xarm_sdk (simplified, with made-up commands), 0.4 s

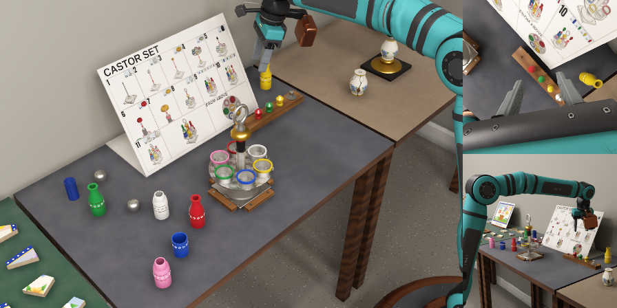R 803 204 189, 5 23 -97, 98 -22 0, 56. Camera -358 830 1009, 68 -31 -66, -43 -90 -2
arm.set_servo_cartesian([803.4, 203.8, 188.6, -179.9, -13.9, 77.3])
arm.set_gripper_position(434)

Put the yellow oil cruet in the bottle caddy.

arm.set_servo_cartesian([893.4, 135.4, 137.4, -179.9, -26.7, 54.7])
